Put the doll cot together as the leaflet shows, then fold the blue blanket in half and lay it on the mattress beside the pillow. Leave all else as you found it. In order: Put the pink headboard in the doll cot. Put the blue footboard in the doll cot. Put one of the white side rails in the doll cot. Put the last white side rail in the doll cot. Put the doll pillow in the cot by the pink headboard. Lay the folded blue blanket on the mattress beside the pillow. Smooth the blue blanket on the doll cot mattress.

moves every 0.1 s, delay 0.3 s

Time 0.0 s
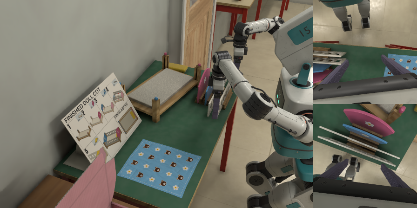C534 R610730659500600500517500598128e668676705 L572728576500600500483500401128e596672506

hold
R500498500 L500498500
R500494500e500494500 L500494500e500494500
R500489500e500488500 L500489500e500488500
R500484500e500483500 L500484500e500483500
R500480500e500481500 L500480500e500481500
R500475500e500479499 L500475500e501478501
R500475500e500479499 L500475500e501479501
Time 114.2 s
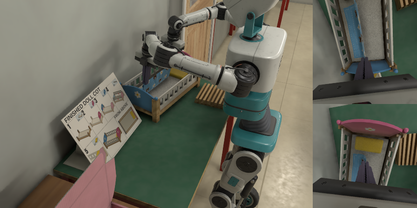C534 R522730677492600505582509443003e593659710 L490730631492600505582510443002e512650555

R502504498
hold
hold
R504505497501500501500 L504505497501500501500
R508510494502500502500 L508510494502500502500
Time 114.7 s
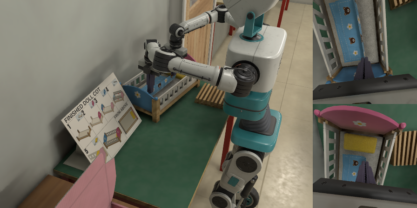C534 R526738674497600502582504443003e593661710 L494738628496600502582504443002e511653555

R511513493502500503500 L510513492502500503500
R511514493502500503500 L511513492502500504500
R509513494502500503500 L509513493502500503500
R508511495502500503500 L507511494502500502500
R506509496502500502500 L506509495502500502500
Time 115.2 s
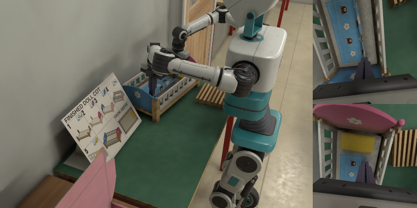C534 R530742671493600505582508443003e595663711 L498742625493600505582509443002e510653550

R505508496501500501500 L505508496
R503505498 L503505498
hold
hold
hold
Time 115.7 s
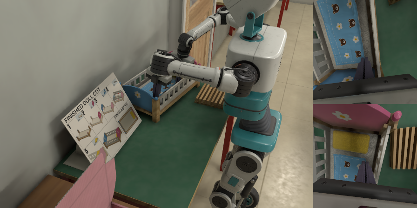C534 R533748669489599507581513443003e597665712 L501748623489599508581514443002e509653548

hold
R500500500500500501518 L500500500500500501518
hold
hold
hold
hold
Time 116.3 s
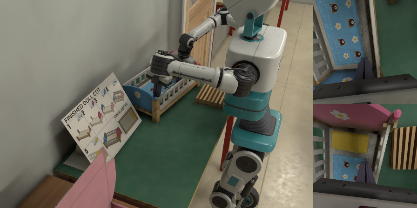C534 R534748669488599507581514443003e597665712 L502748623488599508581514443010e509653548

hold
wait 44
R500495500 L500495500
R500486500 L499486500
R500476500 L499476500
R500469500 L500468500e503480495
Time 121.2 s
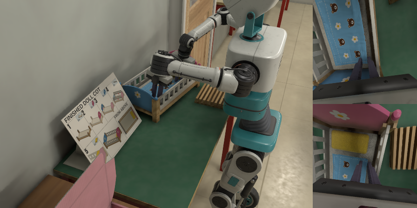C534 R533747669488599507581514443021e597665712 L502747623488599508581514443020e509653548

R500461500 L501460500
R500452500e502477499 L500452500
R502448503e506474500 L498448497
R506448507 L495448492
R511452514500500499540 L490452486500499500540
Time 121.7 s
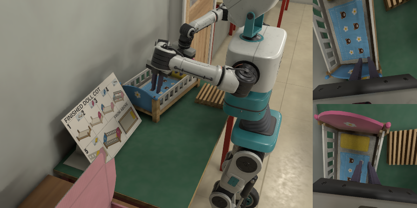C534 R533728669488599507581514443021e599656713 L501728623488599508581515443020e511643545

R515458521501500499540 L485458480500500500540
R516467522501500500540 L484467478500500499540
R513477518500500500540 L487478482499500499540
R508488512500500499540 L492488489499500500540
R503496506500500499540 L496495496500500501540
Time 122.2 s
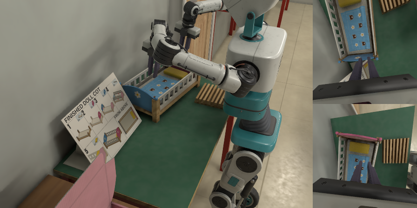C534 R539704677488599508581514443037e608647715 L496703615488599508581514444033e513633534

R500499501500500500540 L499499499500500500540
hold
hold
hold
hold
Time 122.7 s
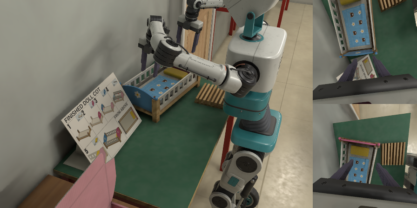C534 R541700680488599507581514443100e611647716 L494700612489599508581514443060e514632532

hold
hold
hold
hold
hold
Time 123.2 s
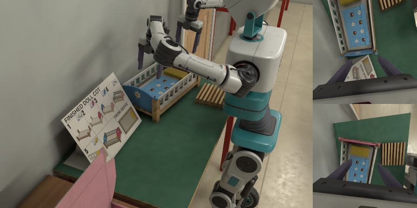C534 R541700680488599508581514443101e611647716 L494700612488599508581514443100e514632532

hold
hold
hold
hold
hold
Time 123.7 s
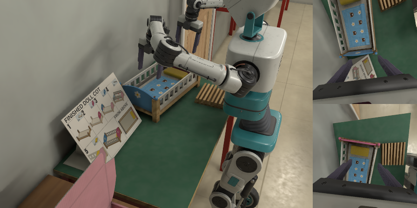C534 R541700680488599508581514443101e611647716 L494700612488599508581514443100e514632532

hold
hold
hold
hold
hold
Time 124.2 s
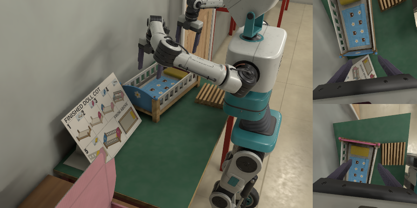C534 R541700680488599508581514443101e611647716 L494700612488599508581514443100e514632532

done
